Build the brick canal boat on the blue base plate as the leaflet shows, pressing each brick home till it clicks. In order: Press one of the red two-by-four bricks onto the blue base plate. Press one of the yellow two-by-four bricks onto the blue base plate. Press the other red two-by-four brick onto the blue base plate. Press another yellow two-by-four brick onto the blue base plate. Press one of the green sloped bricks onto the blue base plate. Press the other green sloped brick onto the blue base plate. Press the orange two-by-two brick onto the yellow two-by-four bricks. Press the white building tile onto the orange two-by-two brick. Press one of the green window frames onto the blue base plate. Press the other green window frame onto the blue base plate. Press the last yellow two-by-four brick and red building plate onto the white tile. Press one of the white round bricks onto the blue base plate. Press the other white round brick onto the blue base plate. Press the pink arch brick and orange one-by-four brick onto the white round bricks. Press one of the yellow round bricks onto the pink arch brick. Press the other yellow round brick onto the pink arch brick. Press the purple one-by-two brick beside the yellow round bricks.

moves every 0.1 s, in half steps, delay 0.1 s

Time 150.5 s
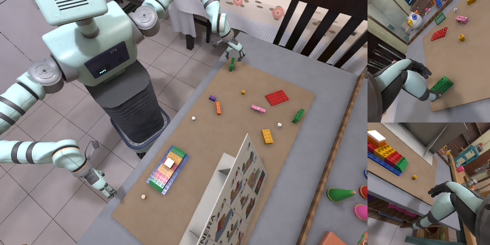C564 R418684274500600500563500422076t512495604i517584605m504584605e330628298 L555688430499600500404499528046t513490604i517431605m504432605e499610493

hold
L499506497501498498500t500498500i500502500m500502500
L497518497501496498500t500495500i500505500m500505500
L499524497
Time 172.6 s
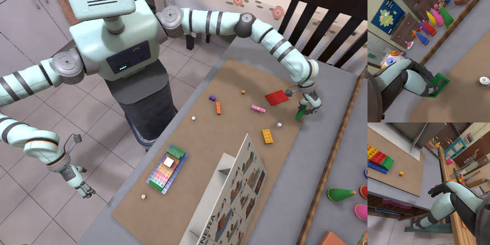C564 R406669274500600500551500414076t512495604i517584605m504584605e327618327 L620686348500600501421500561010t514474604i518451605m504452606e555632419

Lt502477491i498514494
hold
hold
Lt501477490
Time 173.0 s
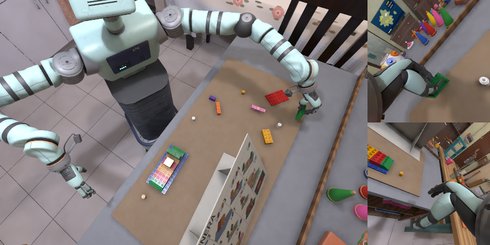C564 R406669274500600500551500414076t512495604i517584605m503584605e327618327 L620686348500600501421500561010t514474604i517451605m504453606e555632419

Lt499477490
hold
hold
hold
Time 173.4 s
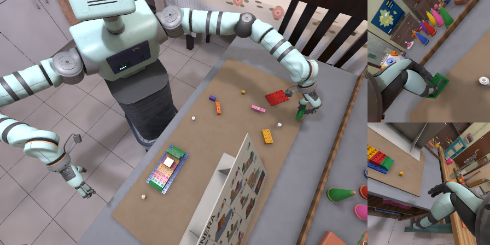C564 R406669274500600500551500414076t512495604i517584605m503584605e327618327 L620686348500600501421500561010t513474604i516451605m504453606e555632419

hold
L470492493500508500500
L441488485500518500500
L418482477500524500500
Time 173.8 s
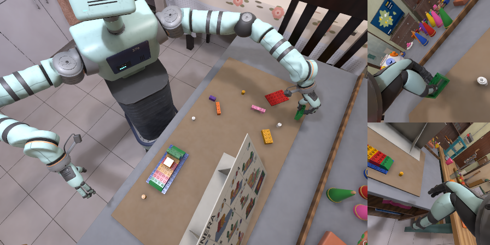C564 R406669274500600500551500414076t512495604i517584605m504584605e327618327 L616686346500600501423500564010t513474604i516451605m504453606e556630423

L401480472500526500500
L396482468501528498500e499476513
L395482465501528498500
L393484464502528501500
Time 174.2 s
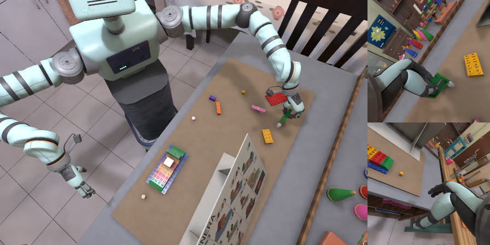C564 R406669274500600500551500414076t512495604i517584605m504584605e327618327 L596682340502600501438501578010t513474604i516451605m504453606e556625428

L395484465502530501500
L396482463500530500500
L397484461500530500500
L397486461500530500500
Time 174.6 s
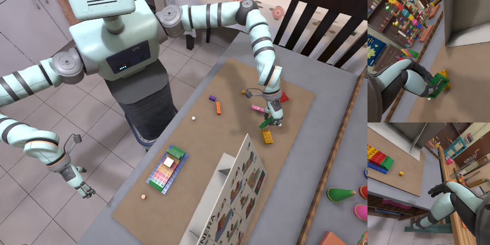C564 R406669274500600500551500414076t512495604i517584605m503584605e327618327 L573679332503600501456501590010t513474604i516451605m504453606e555624425

L397484461500530500500e493494462
L397484461500532500500e491492461
L397486461500532500500
L400488460500530500500
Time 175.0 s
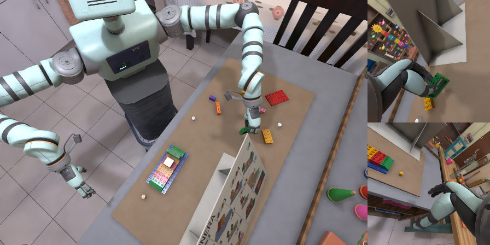C564 R406669274500600500551500414076t512495604i517584605m504584605e327618327 L550677322504600500478500598010t513474604i516451605m504453606e554622417

L400488460498530499500
L400488460498530499500
L400488460500530500500
L400490460500530500500
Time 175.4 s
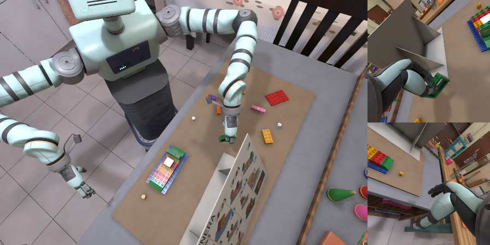C564 R406669274500600500551500414076t512495604i517584605m503584605e327618327 L528675313505600499501501600010t513474604i516451605m504453606e550623405

L400492458498530499500e467502435
L400492458498530499500
L401492461498530499500
L400496460498530499500
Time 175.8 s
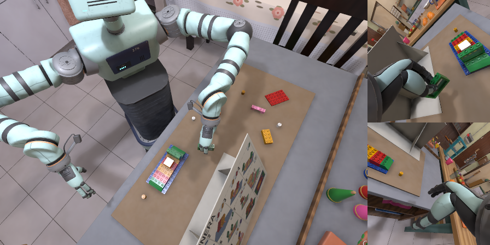C564 R406669274500600500551500414076t512495604i517584605m504584605e327618327 L506674304505600498524501597010t513474604i516451605m504453606e542623391

L402500459498530499500
L401502461498530499500
L401508461497528501500
L405520463496530500500
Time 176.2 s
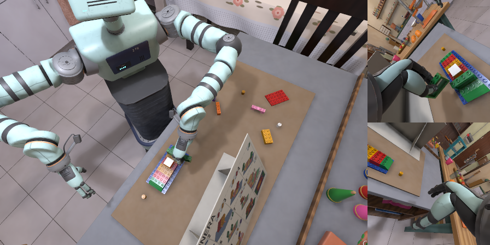C564 R406669274500600500551500414076t512495604i517584605m503584605e327618327 L484674294506600496546501589010t513474604i516451605m504453606e529628377

L414530467496530500500
L443540480498522499500
L476544494498512499500e476532485
L496528500e492518494
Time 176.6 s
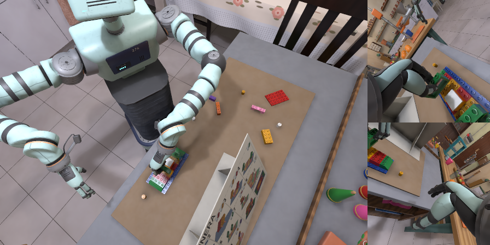C564 R406669273500600500551500414076t512495604i517584605m503584605e327618327 L468682288505600495562501579010t513474604i516451605m504452606e519635370

hold
hold
hold
hold
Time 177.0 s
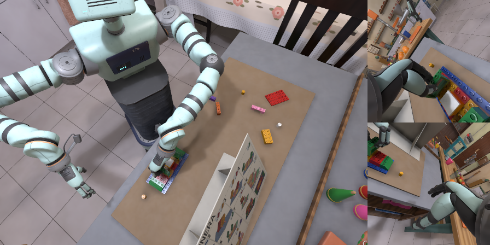C564 R406669274500600500551500414076t512495604i517584605m503584605e327618327 L467685287505600494562502578010t513474604i516451605m504453606e519636370

hold
L504498506
L505498504
L503496503
hold
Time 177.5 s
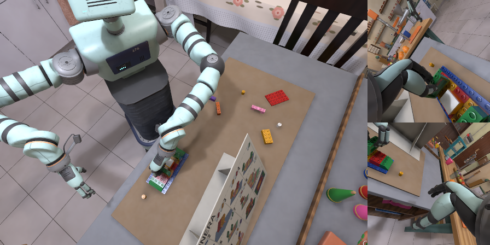C564 R406669274500600500551500414076t512495604i517584605m504584605e327618327 L468685287505600494562502578010t513474604i516451605m504453606e520636370

hold
hold
L500504504499500502500
L498510504
L499510502
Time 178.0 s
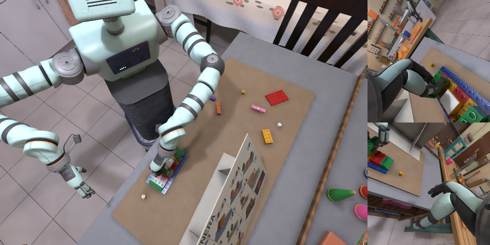C564 R406669274500600500551500414076t512495604i517584605m503584605e327618327 L468686288504600494562503578010t513474604i516451605m504453606e520637370

L501506503
L500502504
hold
hold
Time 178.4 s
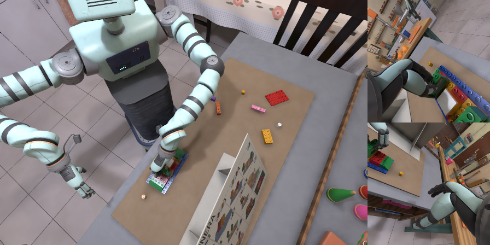C564 R406669274500600500551500414076t512495604i517584605m503584605e327618327 L468688288504600493562503578010t513474604i516451605m504453606e520638370

L501504503
L501508503
L501512503
L501516503
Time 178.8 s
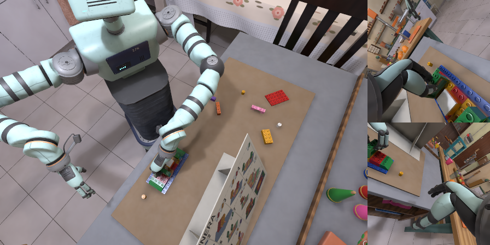C564 R406669274500600500551500414076t512495604i517584605m504584605e327618327 L468688288504600493562503578009t513474604i516451605m504453606e519638370

hold
hold
hold
L501506503t502488497i500507498m500505498
L500502504t500499500i500500501m500501500
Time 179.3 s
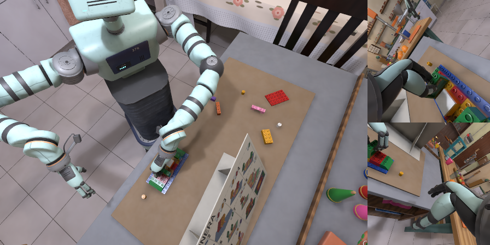C564 R406669274500600500551500414076t512495604i517584605m503584605e327618326 L468689287504600493562503578010t513475604i516451605m504453606e519639370

L500500504t500501500i500499500m500499500
L500498504t500501500i500499500m500498500
Lt500501499i500498499
L501494503t500502500i500497500m500497500
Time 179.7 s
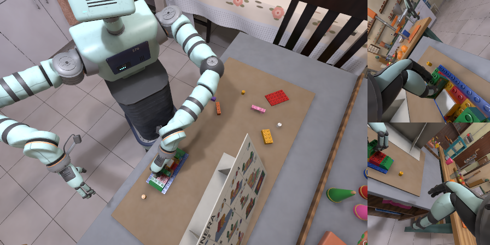C564 R406669273500600500551500414076t512495604i517584605m503584605e327618327 L468689287504600494562502578014t513477604i516449605m504450606e520638370

L501488503t500508500i500491500m500489500
L500480504t500506500i501492500m500490499
L500472504t500503500
L501466503t500499500i501498500m499498499
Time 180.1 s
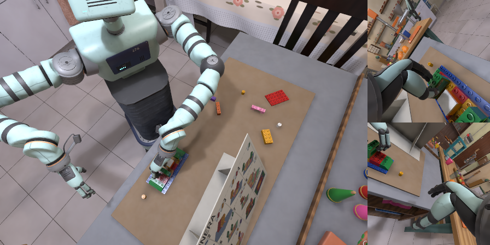C564 R406669274500600500551500414076t512495604i517584605m504584605e327618327 L468686288504600493562503578029t512483604i517441605m504441605e520637370

L501476503499502502500
hold
L500498504500500500500
hold
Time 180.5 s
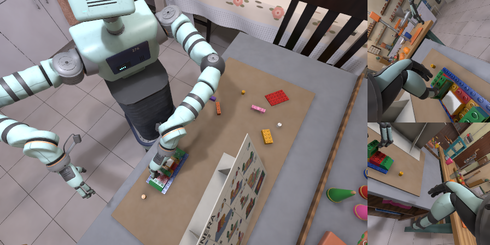C564 R406669274500600500551500414076t512495604i517584605m504584605e327618327 L468683288504600493563503578028t513481604i517441605m503440605e520636371

hold
L519486511t500503500i500496500m500496500
L544476519500498500500t500509500i500491500m500491500
L570478529500490500500t500514500i500486500m500486500
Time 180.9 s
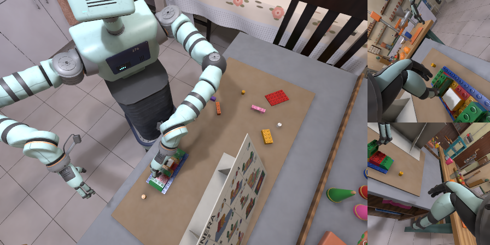C564 R406669273500600500551500414076t512495604i517584605m503584605e327618327 L471681289504600493562503578031t512483604i517438605m503438605e521635371

L587484536502486501500t500517500i500483500m500483500e555486544
L594492539502484501500t500518500i500482500m500482500e555488548
L595496537502482501500t500517499m500484500
L595500537502482501500i500491499
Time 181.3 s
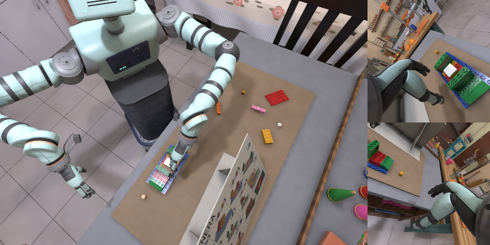C564 R406669274500600500551500414076t512495604i517584605m504584605e327618327 L492679297504600494552503585078t512506604i517415605m503415605e537632384

L595504537502482501500
L596504536502482501500
L596506536504480502500
L596506536504480502500
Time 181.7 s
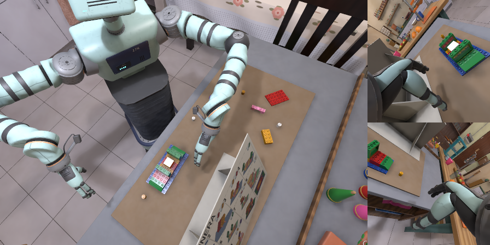C564 R406669274500600500551500414076t512495604i517584605m503584605e327618327 L514681304504600496539502592081t512511603i517413605m503411605e546632396

L596506536502482501500e526500546
L596508536502482501500e522500545
L597508534502480501500e517504540
L595508533502480501500e514506537
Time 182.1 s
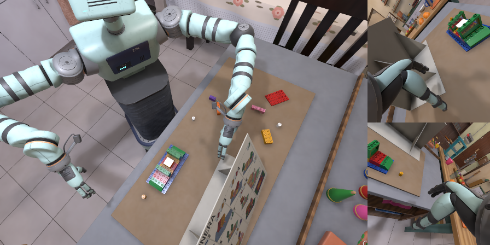C564 R406669274500600500551500414076t512495604i517584605m503584605e327618327 L535683311503600498525501597081t512511603i517413605m503411605e551632407

L595508533502480501500e512508532
L597508534500480500500e511510529
L597506532499480502500e508508521
L597508532501482503500
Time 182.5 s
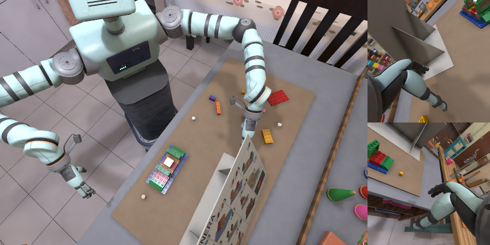C564 R406669274500600500551500414076t512495604i517584605m503584605e327618327 L557686318501600499510501599081t512511603i517413605m503411605e554633414

L596508531502482501500
L594510530500480500500
L588512528500482500500
L561522520500486500500
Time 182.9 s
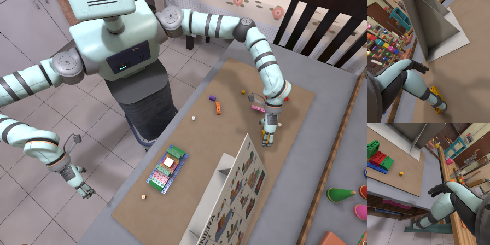C564 R406669274500600500551500414076t512495604i517584605m504584605e327618327 L577688324500600500497500600081t512511603i517413605m503411605e555636417

L532528512501490498500
L513518506
L501504503500498500500
L497498501
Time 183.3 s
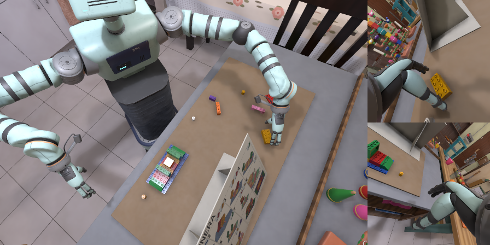C564 R406669274500600500551500414076t512495604i517584605m503584605e327618327 L582693326500600500492500600081t512511603i517413605m503411605e555639416

hold
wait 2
L497496501
L496496500
hold
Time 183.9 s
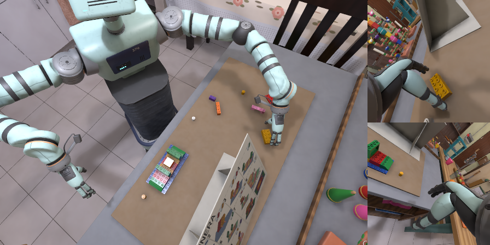C564 R406669274500600500551500414076t512495604i517584605m503584605e327618327 L582693325500600500492500600081t512511603i517413605m503411605e555639416

hold
hold
L497508501t500495501i500505500m500505500
L497522501
L499528502t500493501i500503500m500505500
